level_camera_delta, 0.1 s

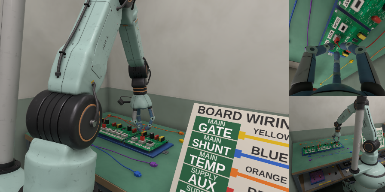R -5 304 861, 7 100 1, 64 -5 76, 21, tips 0 -18 146, 16 9 146, -16 9 147. Base. Camera 401, 0 19 98, 100 -1 0

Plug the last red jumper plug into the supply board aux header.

R501504501499498508500t500500500i499500499m500500499
